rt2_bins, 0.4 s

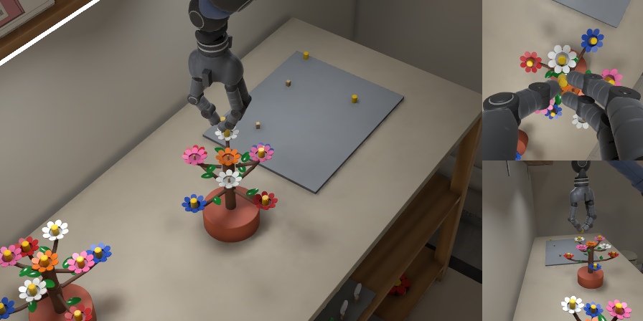R 821 30 277, -4 0 -100, -100 -1 4, 4, tips 0 -15 177, 15 14 179, -15 9 177. Base. Camera 306 1153 1390, 27 -65 -71, -93 -36 -3

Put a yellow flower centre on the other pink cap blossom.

0 152 186 121 127 128 137 255 128 128 128 128 128 128 128 128 128 128 128 128
